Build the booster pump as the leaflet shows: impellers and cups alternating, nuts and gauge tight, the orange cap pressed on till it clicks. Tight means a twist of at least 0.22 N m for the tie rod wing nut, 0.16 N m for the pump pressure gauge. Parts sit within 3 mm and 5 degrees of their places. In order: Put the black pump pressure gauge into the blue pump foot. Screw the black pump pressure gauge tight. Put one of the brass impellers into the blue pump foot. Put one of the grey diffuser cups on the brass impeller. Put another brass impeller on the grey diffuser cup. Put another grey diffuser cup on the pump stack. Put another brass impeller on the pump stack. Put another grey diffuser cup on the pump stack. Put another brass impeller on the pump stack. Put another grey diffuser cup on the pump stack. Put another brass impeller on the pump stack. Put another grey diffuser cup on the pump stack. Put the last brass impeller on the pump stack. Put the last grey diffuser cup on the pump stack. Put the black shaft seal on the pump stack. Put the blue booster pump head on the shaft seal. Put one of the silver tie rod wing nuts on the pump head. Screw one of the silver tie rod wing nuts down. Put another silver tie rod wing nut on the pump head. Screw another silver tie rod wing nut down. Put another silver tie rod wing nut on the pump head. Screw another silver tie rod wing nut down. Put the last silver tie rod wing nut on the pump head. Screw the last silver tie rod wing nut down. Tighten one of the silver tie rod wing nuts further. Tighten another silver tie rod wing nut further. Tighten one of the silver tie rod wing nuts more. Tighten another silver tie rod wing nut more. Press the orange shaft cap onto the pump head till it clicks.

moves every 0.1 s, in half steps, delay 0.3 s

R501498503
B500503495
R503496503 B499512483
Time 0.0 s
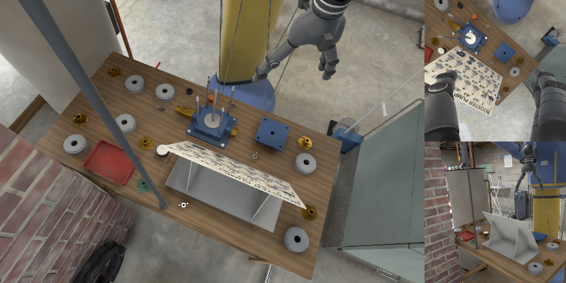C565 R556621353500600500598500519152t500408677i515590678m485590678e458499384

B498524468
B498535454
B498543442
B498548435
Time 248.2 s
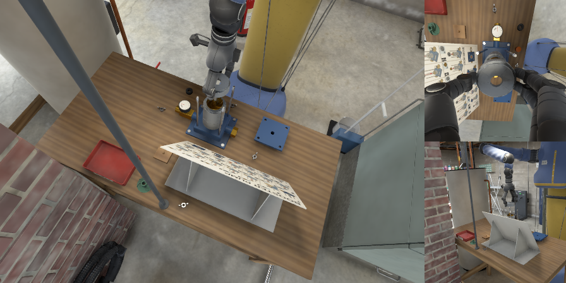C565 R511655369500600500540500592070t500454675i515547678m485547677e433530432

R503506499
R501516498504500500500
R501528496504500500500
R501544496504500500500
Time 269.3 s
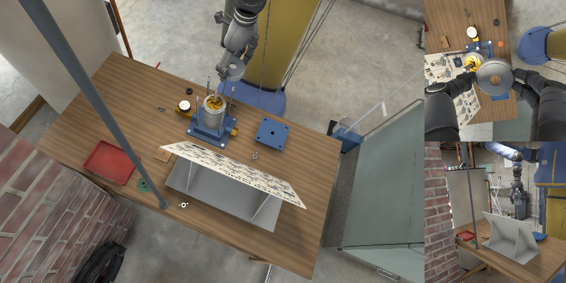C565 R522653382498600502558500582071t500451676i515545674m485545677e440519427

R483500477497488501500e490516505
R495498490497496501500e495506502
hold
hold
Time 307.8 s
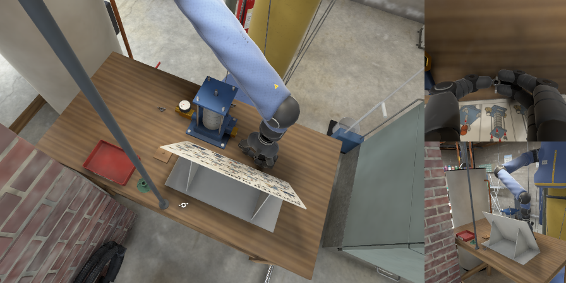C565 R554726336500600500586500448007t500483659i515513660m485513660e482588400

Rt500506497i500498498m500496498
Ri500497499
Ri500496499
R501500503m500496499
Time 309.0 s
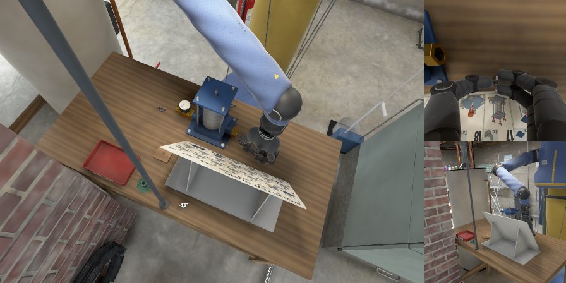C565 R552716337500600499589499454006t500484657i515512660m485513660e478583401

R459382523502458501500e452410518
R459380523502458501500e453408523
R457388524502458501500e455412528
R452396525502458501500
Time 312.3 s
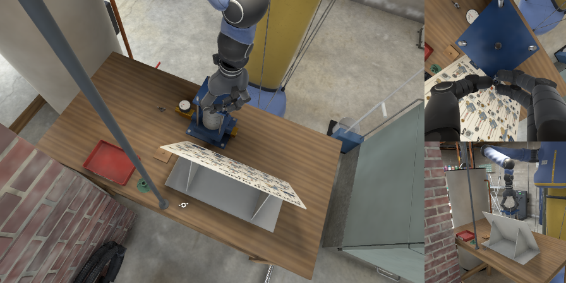C565 R517666354500600500593500537006t500484658i515512659m485513660e443537421

R503500503
R502500505
R501498503
R500498500
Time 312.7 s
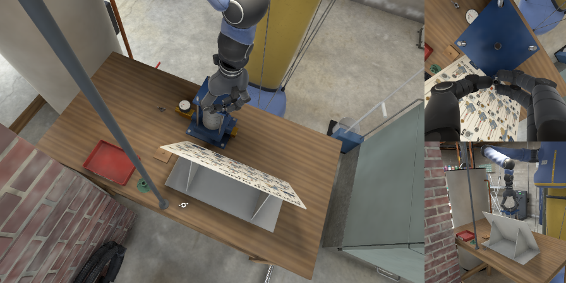C565 R517666354500600500593500537006t500483658i515512659m485512660e443537421

R501500498
hold
R505500498
R505500498
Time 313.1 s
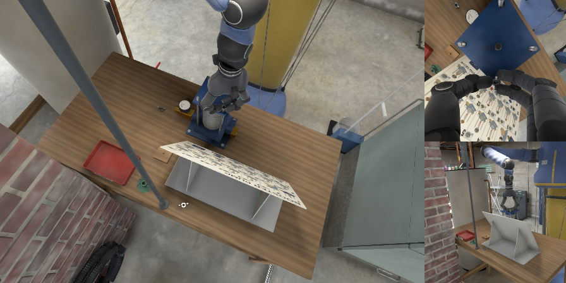C565 R517666354500600500593499537006t500483659i515512660m485512660e443537421

R506502500
hold
R504500501
hold
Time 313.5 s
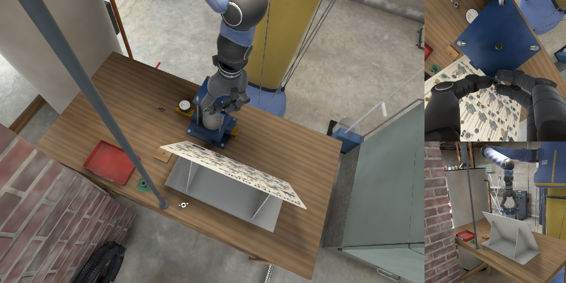C565 R517667354500600500593499537006t500483659i515512659m485512660e443538421

hold
hold
R504500501
R504504501t500506497i500497499
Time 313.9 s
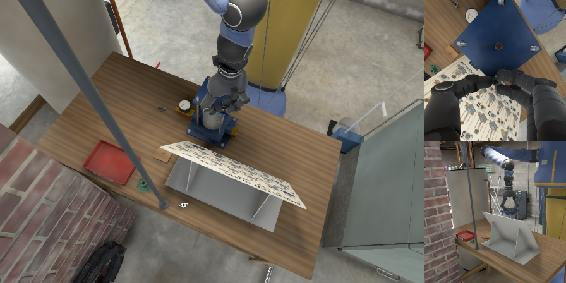C565 R517667354500600500593500537006t500483659i515512659m485512660e443538421

R504506501499500502500
R504504501
R504498501500500500500
hold
hold
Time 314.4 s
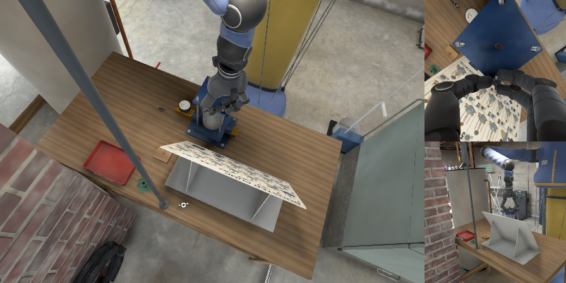C565 R517668354500600500593500537005t500484659i515512660m485512659e443539420

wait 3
R504496500t500505497m500496498
R506494500t500502499i500499500m500498499
R508486501t500499500i500501500m500501500
R510478502t500498500i500502500m500502500
R511474504t500498500i500504500m500503500
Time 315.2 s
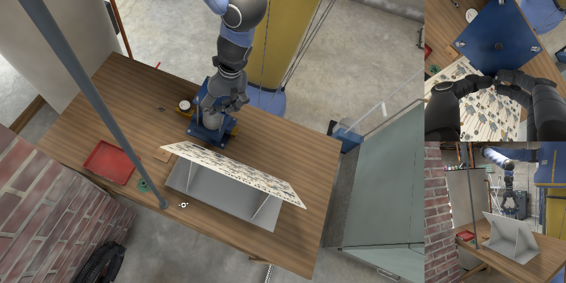C565 R517668354500600500593500537006t500484659i515512660m485512660e443539421

R511474506t500497499i500505500m500505500
R511474504t500489500i500513500m500513500
R509478504t500483501i500519501m500520501
R509486504t500483509i500525514m500525514
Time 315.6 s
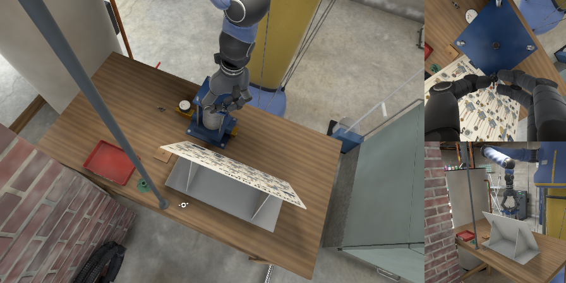C565 R518665354500600500593500537010t500481659i515514660m485514660e443537421

R509494504t500480517i500523518m500523518
R511498504t500487514
R511498504
R509496504i500501501
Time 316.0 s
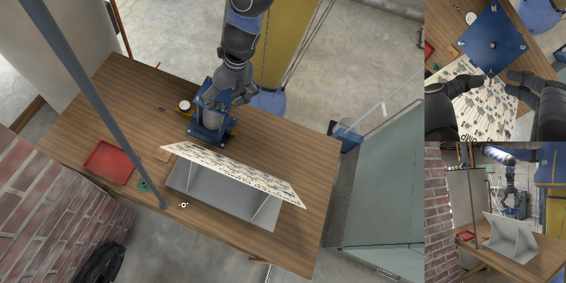C565 R520661355500600500593500537054t500462665i515539669m485539669e443535421

R509496504
R509498504t500499500
R509502504
R509502504
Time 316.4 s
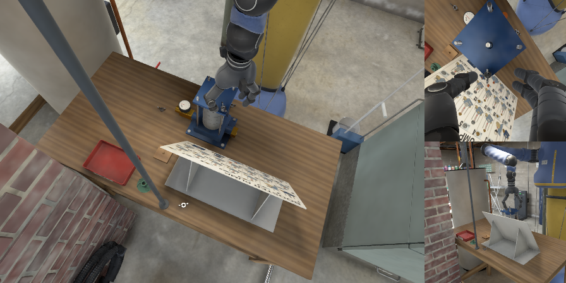C565 R521661356500600500593500537074t500451677i515549678m485548678e444535420

R511502504
R511504504
R511504504
R509504504
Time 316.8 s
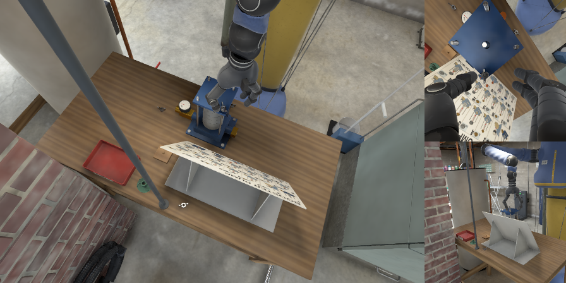C565 R523661356500600500593500537075t500450677i515549678m485548678e445535420

R509502505
R506500517
R506500528
R512500530e493498506
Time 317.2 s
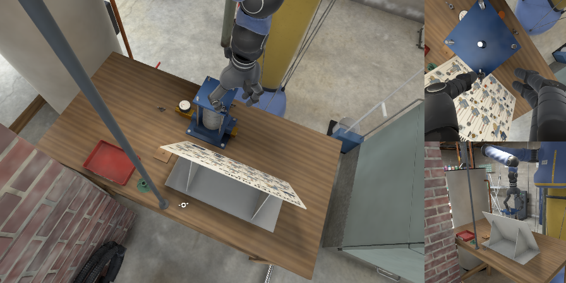C565 R524662357500600500593500537075t500450677i515549678m485548678e445536419

R518498526e503498499
R527498519
R533498510t500505499
R534498500
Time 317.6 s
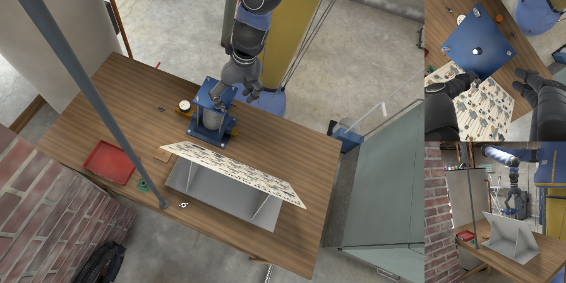C565 R525663361500600500593500537078t500447677i515549678m485548678e444536420

R533498491t500505499
R529498481t500504500
R521498474t500503500
R509498471
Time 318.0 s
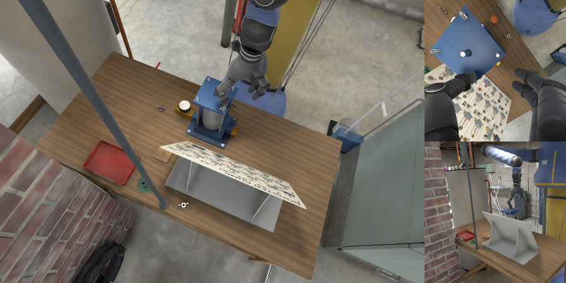C565 R531663364500600500593500536077t500449676i515549678m485548678e447536418

R499498474
R488496476t500498500
R481498482t500497501
R475498488t500496501
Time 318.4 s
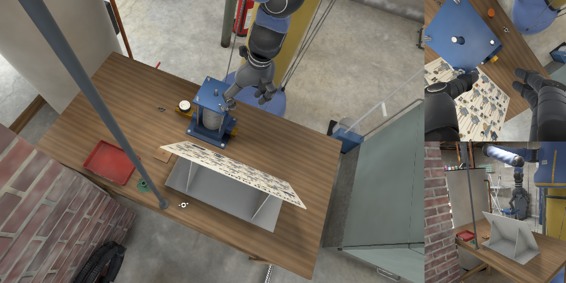C565 R535663359500600500593500536072t500454676i515549678m485548678e451537414

R473498498t500495501
R473498509t500494500
R478498518t500494500e478496518
R485500529t500494500
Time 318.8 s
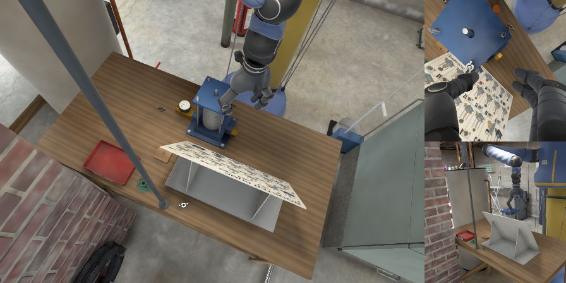C565 R530663354500600500593500537071t500454676i515549678m485548678e450537415

R494500534
R504500534
R514498531t500501500
R523498524t500503500
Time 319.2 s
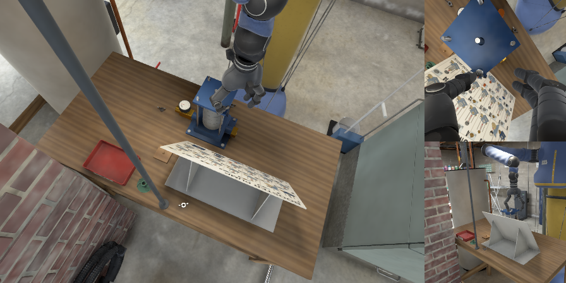C565 R525663357500600500593500537078t500448677i515549678m485548678e446536418

R530498518t500505500
R533498508t500506500
R535498498t500507500
R533498487t500507500
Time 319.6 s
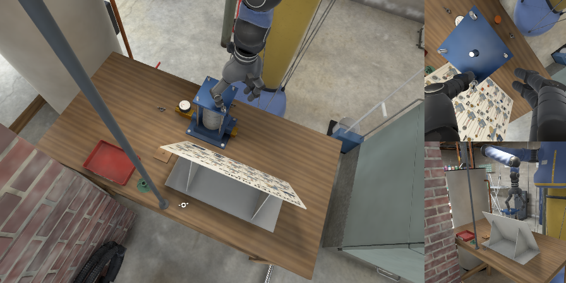C565 R527663363500600500593500537081t500445677i515549678m485548678e444536420

R526498478t500506500
R515498471t500504500
R507498471e518496487
R495498474e508496495
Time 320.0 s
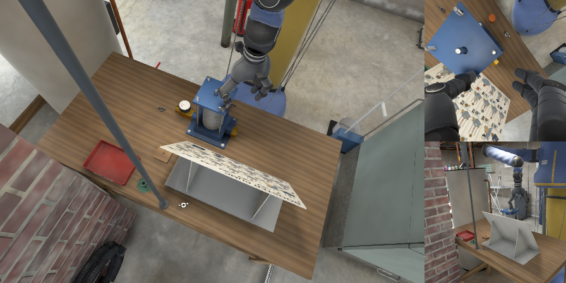C565 R533663363500600500593500536076t500449677i515549678m485548678e448537416

R485496477t500498500
R478498485t500496500
R473498492t500495500
R473498503t500494500
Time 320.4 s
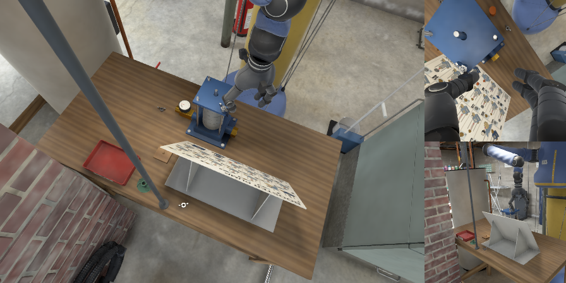C565 R534663356500600500593500537071t500455677i515549678m485548678e452536414

R476498512t500494500
R481500523t500494500
R488500532t500495500
R498500533
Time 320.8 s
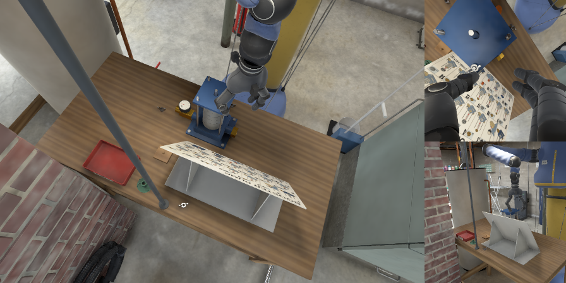C565 R528663354500600500593500537072t500454676i515549678m485548678e449536416

R509500533
R517498528t500501501
R526498523t500503501
R532498512t500505501
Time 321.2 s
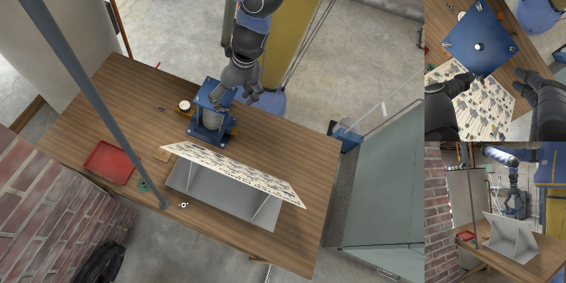C565 R525663359500600500593500537080t500446676i515549678m485548678e445536419

R535498503t500507500e522500482
R534498494t500508500
R530498483500498500500t500507499
R523498474t500506499
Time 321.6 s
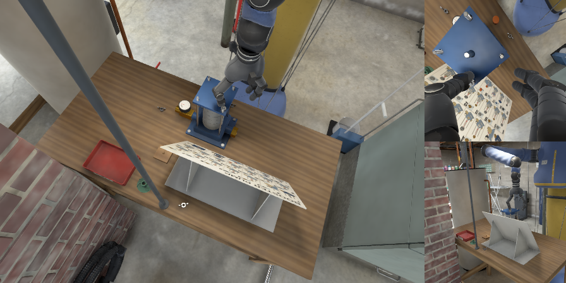C565 R529663364500600500593500537082t500444677i515549678m485548678e445537419

R513498471
R502498473t500501500
R490498475t500498500
R482498480
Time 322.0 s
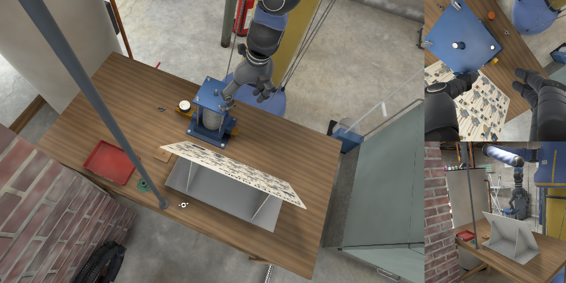C565 R534663361500600500593500536073t500452676i515549678m485548678e450537415

R475498486t500495501
R473498498t500494501
R474498507t500494501
R479498516t500494500
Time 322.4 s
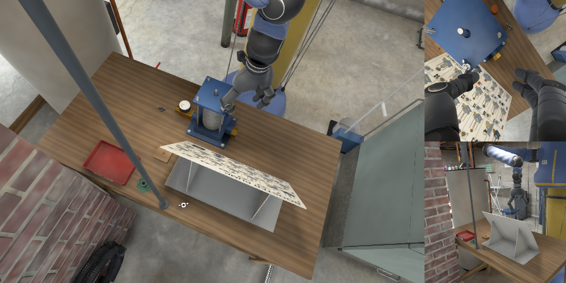C565 R532663355500600500593500537071t500455676i515549678m485548678e451537414

R482498525t500494500
R492500533e481496516
R501500532
R504498523
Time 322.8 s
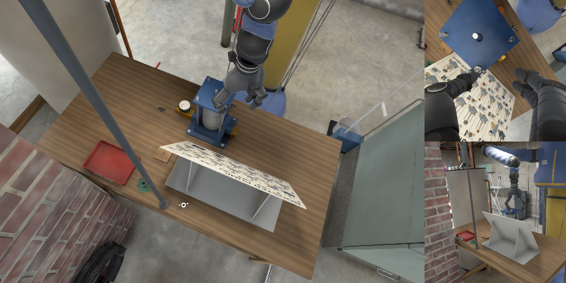C565 R527663355500600500593500537075t500451677i515549678m485548678e447537417

Rt500502500
Rt500504500
hold
R505498504t500505500
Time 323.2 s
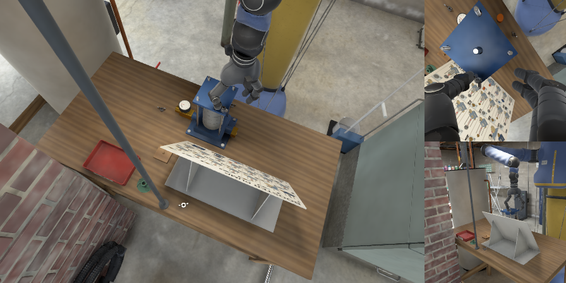C565 R525663360500600500593500537080t500445677i515549678m485548678e444536420

R513498511t500506500
R521498519
R528498517t500506500
R533498510t500507500
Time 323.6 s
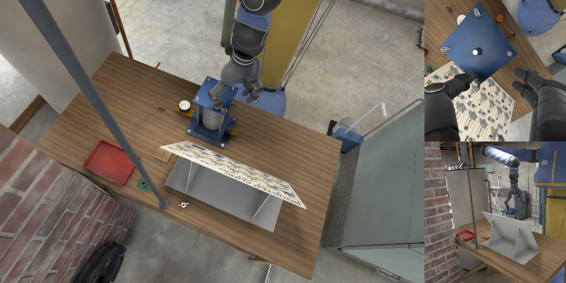C565 R525663361500600500593500537079t500447677i515549678m485548678e444536420

R537498499
R534498489t500506499
R527498480
R516498474
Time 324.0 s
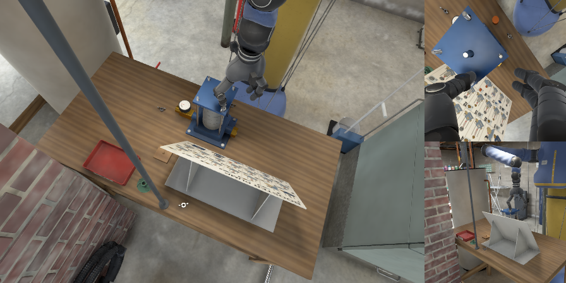C565 R529664364500600500593500537077t500449677i515549678m485548678e446536418

R506498472t500499500
R495498473t500497500
R486498475t500495501
R479498483t500494501
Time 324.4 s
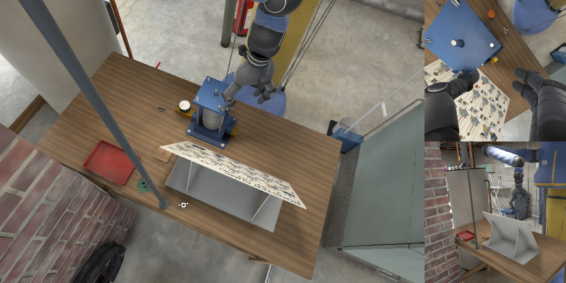C565 R534664360500600500593500537070t500455676i515549678m485548678e451537414

R475498493t500494501e485496511
R474498501t500494500
R477496510t500494500
R480498520t500494500
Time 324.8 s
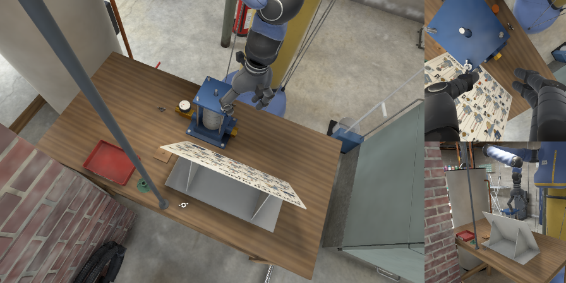C565 R532664355500600500593500537072t500454676i515549678m485548678e451538414

R485500529t500495500
R494500534
R506500534
R513498528t500501500
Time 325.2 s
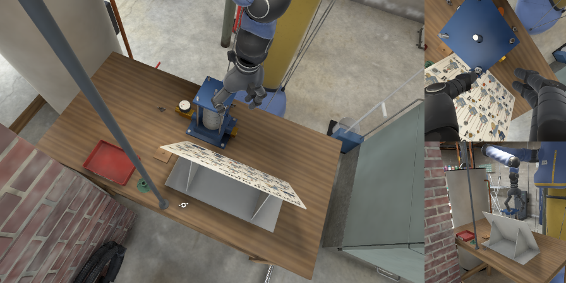C565 R526663355500600500593500537076t500449676i515549678m485548678e447536417

R508496512t500503500
R500492496t500505501
R499482487t500506500
R499472487t500505500
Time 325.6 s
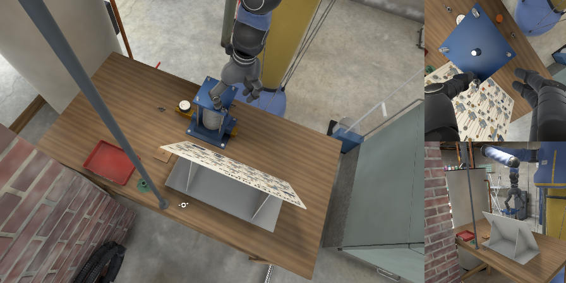C565 R525664362500600500593500537082t500444676i515549678m485548678e444537420

R500470494e501478503
R503472499t500501500e499482504
R504482501
hold
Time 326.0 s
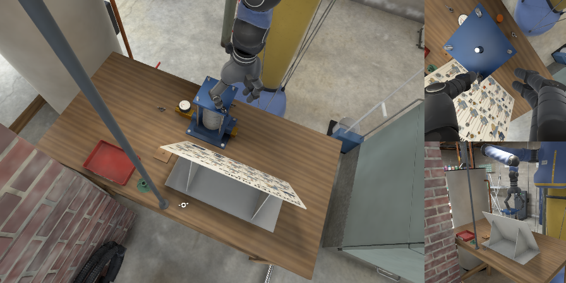C565 R525660359500600500593500537076t500450677i515549678m485548678e444535420

hold
hold
R504490501t500507492i500492490m500492490e502488501
R501482503500502500500t500511487i500488485m500488485e503472503
R489476507500508500500t500512483i500487484m500488484e498460512
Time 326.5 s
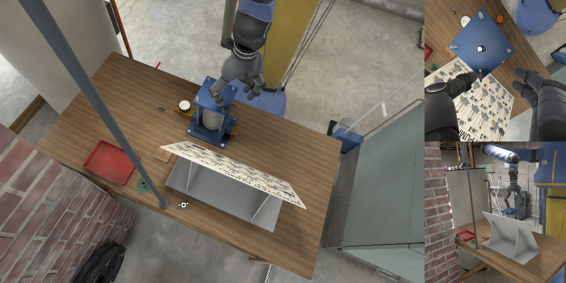C565 R525657359500600500593500537075t500450677i515549678m485548678e444532420

R474474514500516500500t500510489i500489491m500489491e483468523
R453472523500528500500i500490496m500489496
R435476531500540500500t500504499i500494499m500494499
R415484538500550500500t500503500i500495500m500495500
